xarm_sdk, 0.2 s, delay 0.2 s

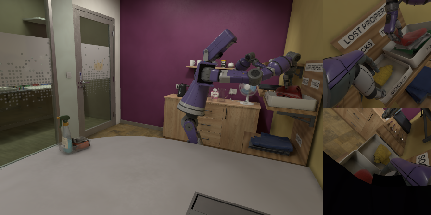R 593 -151 477, 9 -23 -97, 23 95 -21, 0, tips 24 42 123, 21 60 127, 4 52 124, -13 49 122. L 502 112 529, 15 -10 -98, -82 54 -18, 47, tips 15 -16 124, 21 -78 125, 4 -78 125, -12 -78 122. Base. Camera -84 -1711 617, -15 96 -22, 99 17 4
right.set_servo_cartesian([593.4, -151.0, 477.0, -167.9, 7.9, 168.2])
right.set_gripper_position(0)
right.move_thumb(23.9, 42.3, 123.4)
right.move_index(21.3, 60.5, 127.2)
right.move_middle(4.1, 52.1, 124.1)
right.move_ring(-12.6, 49.3, 121.7)
left.set_servo_cartesian([501.6, 111.8, 528.7, -169.7, 0.1, -123.5])
left.set_gripper_position(418)
left.move_thumb(15.1, -16.0, 124.3)
left.move_index(20.6, -78.1, 125.1)
left.move_middle(4.1, -78.1, 125.3)
left.move_ring(-12.4, -78.4, 121.8)
base.move(0.0, 0.0, 0.0)

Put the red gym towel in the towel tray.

right.set_servo_cartesian([594.0, -148.0, 468.8, -168.5, 7.8, 168.1])
right.move_thumb(20.9, 77.5, 102.9)
right.move_index(19.5, 31.1, 114.0)
right.move_middle(4.5, 43.5, 119.4)
right.move_ring(-12.6, 49.3, 121.8)
left.set_servo_cartesian([501.7, 111.9, 528.4, -169.8, 0.0, -123.5])
left.set_gripper_position(414)
left.move_thumb(15.0, -16.7, 124.3)
left.move_index(20.7, -78.7, 125.1)
left.move_middle(4.1, -78.9, 125.3)
left.move_ring(-12.4, -78.2, 121.8)
base.move(-0.3, -0.1, 0.0)
